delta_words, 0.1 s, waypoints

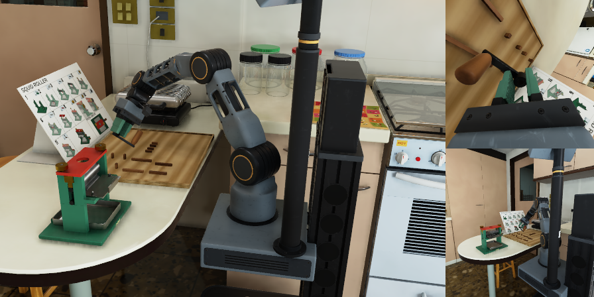R -342 560 1507, -43 77 -47, -51 -63 -58, 23. Base. Camera 1436, 1 38 93, 100 -2 0

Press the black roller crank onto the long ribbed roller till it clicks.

R right 5 down 1 near 71 tipnear 7 ccw 18 tipleft 19 close 23 B500500500
